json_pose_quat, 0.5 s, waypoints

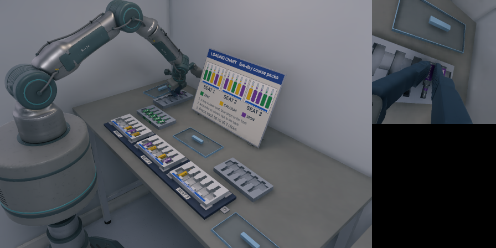R 765 84 30, 32 47 -82, 95 -13 30, 10. Base. Camera -257 -972 718, 61 60 -52, 69 -72 -1
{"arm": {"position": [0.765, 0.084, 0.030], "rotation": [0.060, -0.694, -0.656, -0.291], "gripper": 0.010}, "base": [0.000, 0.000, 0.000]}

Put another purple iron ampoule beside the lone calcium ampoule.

{"arm": {"position": [0.688, 0.079, 0.072], "rotation": [0.084, -0.639, -0.710, -0.284], "gripper": 0.007}}
